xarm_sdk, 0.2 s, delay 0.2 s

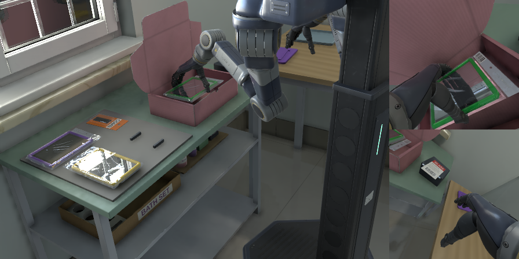R 342 -362 140, 0 0 -100, 100 0 0, 96, tips 15 -12 123, 21 106 124, 4 106 125, -13 107 122, -28 104 102. L 521 65 74, 0 0 -100, -98 -21 0, 96, tips 15 22 118, 21 -114 120, 4 -114 122, -12 -114 118, -28 -104 102. Base. Camera -588 1017 747, 66 -56 -51, -68 -73 -7
right.set_servo_cartesian([342.3, -362.3, 140.5, -179.8, -0.1, 90.0])
right.set_gripper_position(850)
right.move_thumb(14.9, -12.0, 123.1)
right.move_index(21.1, 105.6, 124.2)
right.move_middle(3.9, 106.3, 125.3)
right.move_ring(-12.5, 106.7, 121.6)
right.move_little(-28.2, 104.3, 102.2)
left.set_servo_cartesian([520.6, 64.7, 73.9, 179.8, 0.2, -77.9])
left.set_gripper_position(850)
left.move_thumb(15.2, 21.6, 118.2)
left.move_index(21.1, -113.9, 119.9)
left.move_middle(4.0, -113.5, 121.7)
left.move_ring(-12.3, -113.9, 117.8)
left.move_little(-27.8, -104.0, 102.3)
base.move(0.0, 0.0, 0.0)

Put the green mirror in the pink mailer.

right.set_servo_cartesian([341.8, -361.6, 140.8, -179.9, 0.0, 90.0])
left.set_servo_cartesian([523.9, 67.1, 25.2, 180.0, 0.1, -77.7])
left.move_thumb(13.2, 3.3, 123.2)
left.move_index(20.8, -98.5, 124.9)
left.move_middle(4.3, -102.8, 123.7)
left.move_ring(-12.2, -110.7, 119.0)
left.move_little(-27.7, -104.4, 102.8)
base.move(-0.1, 0.0, 0.0)
